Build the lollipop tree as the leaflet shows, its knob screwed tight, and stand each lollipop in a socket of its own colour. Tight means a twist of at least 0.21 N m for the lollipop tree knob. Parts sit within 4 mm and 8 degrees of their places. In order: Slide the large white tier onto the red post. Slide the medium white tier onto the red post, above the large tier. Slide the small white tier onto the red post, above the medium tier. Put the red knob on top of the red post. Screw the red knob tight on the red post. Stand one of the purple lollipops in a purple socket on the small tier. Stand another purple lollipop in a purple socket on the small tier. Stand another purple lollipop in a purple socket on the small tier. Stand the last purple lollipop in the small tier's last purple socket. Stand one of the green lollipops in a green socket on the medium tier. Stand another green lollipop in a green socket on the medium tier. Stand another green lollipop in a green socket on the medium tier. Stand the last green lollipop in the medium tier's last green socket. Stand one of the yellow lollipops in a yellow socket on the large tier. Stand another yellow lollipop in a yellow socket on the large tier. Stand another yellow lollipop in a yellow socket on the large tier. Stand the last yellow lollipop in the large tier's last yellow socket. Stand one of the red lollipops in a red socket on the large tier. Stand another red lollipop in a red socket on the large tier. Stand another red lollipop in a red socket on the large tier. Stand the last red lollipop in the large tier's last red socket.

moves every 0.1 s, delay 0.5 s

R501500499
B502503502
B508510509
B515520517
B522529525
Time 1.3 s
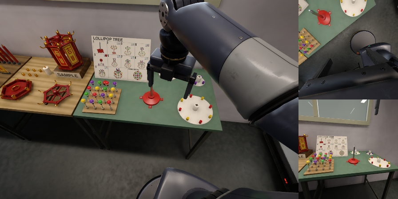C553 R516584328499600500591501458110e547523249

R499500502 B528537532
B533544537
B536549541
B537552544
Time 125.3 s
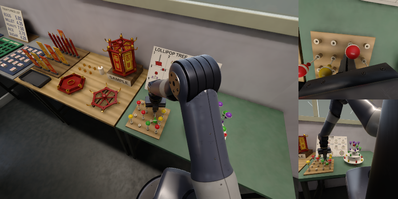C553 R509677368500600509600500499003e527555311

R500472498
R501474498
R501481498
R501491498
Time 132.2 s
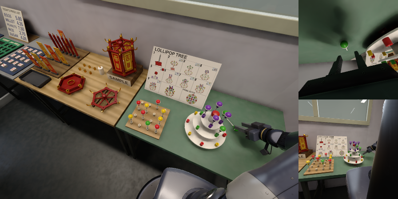C553 R627675342477569569405500469041e610558283

hold
R499500500
hold
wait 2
R500508500
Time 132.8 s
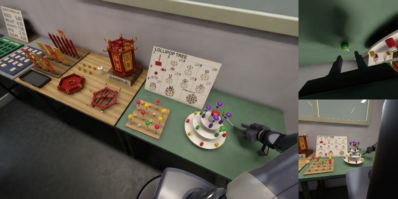C553 R627676342480568570404500472041e610558283

R501516500
R502517500
R501515499
R500513499
R500510499500500500478
R500505499
hold
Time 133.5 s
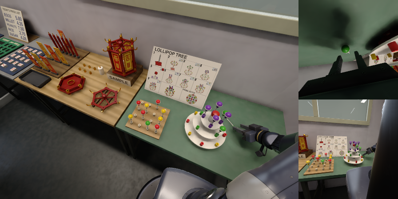C553 R627679342479568570404500472041e612561284

hold
hold
R499500500
R499498500
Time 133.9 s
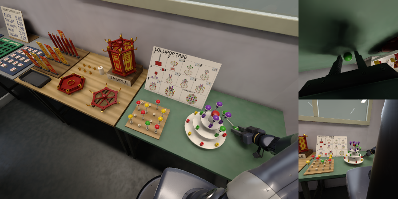C553 R627685342479568570404500472041e615566285

R499486500
R499473501
R497464504495500498500
R493461508488499497500
R487462515482499495500
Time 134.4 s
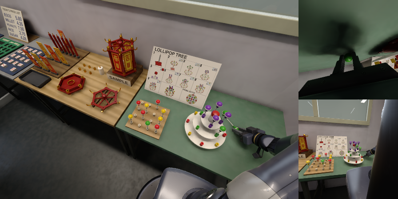C553 R628686342480568570404500472025e615567286

R482465520478499493500
R479468522475498492500
R478471521474498492500
R476474519473499491500
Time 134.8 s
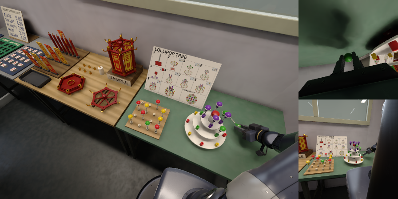C553 R627676343480570568404500472025e609558284

R473475517471500490500
R470475514470500490500
R467476511470499490500
R462477506471499490500
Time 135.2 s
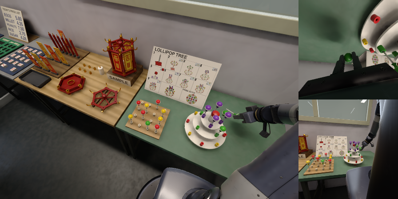C553 R620660351486589543405500470025e589544287

R455478501471499489500
R450481494473499490500
R448485486476499492500
R456492481482499495500
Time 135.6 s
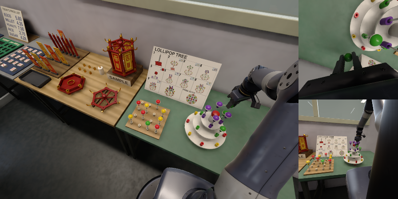C553 R608649359499600502405500468025e576543296

R468499481490500498500
R482503485496500500500
R493502493
hold
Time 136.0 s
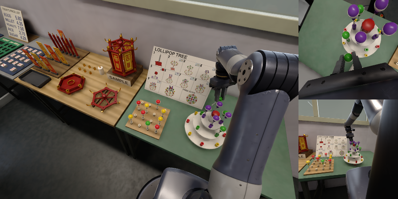C553 R589640360515591461406501466025e563550308

hold
hold
hold
hold
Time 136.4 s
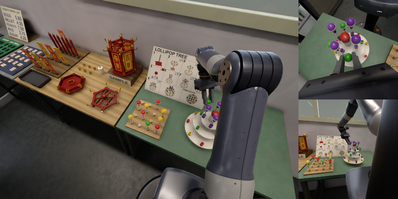C553 R574638354520582446406501465025e555551311

R501500498
hold
hold
R500499498
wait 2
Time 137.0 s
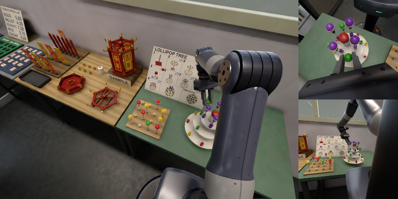C553 R574639353520582446406500465025e555551311

R501501498
R501504497
R501509497
R501511498
R501507499
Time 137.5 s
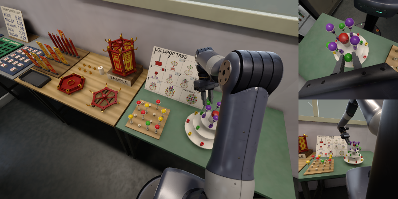C553 R574639353520582446406500465025e555551310

hold
hold
R500504499
R500509499
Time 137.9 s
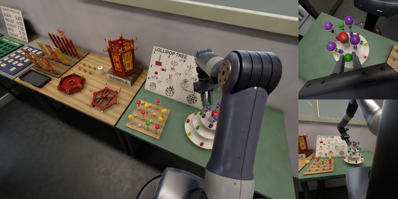C553 R574642353520582446406500465025e555551311

R500508499
R500503499500500500516
hold
hold
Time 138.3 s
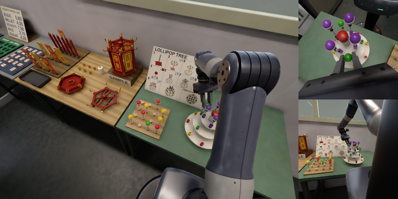C553 R574643353520582446406500465025e555552312

hold
R501497498
R501486499
R500474500
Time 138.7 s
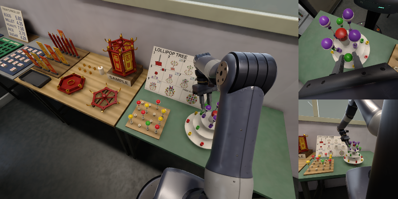C553 R574646353520582446406500465033e555553313

R497472502501498500500
R491479505502495501500
R479495508503492502500
R466510509505490502500
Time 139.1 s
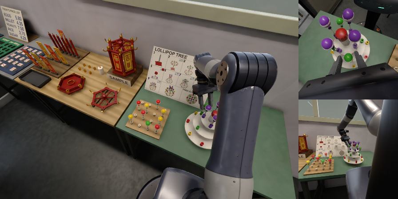C553 R574645352520582446406500465041e555553313

R454518505507485503500
R446519499508481505500
R442516494508478507500
R440513490509476508500
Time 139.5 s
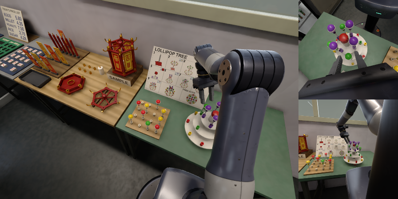C553 R571635355522583449408500460041e554549309

R440509486509476509500
R440506483507477510500
R440505480506478510500
R441506478505479509500
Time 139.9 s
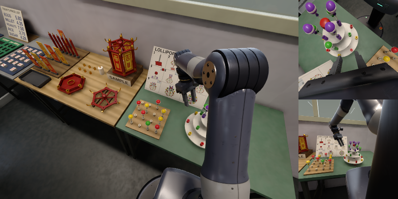C553 R550643356528589464421500439041e544547307

R445510478504482508500
R452515479503487507500
R468520485501492505500
R483522491500496503500
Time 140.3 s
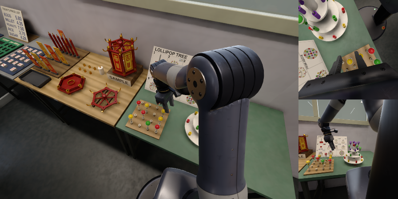C553 R524647350525595484447500415041e532541297

R494514496
hold
R501500500
R501500500
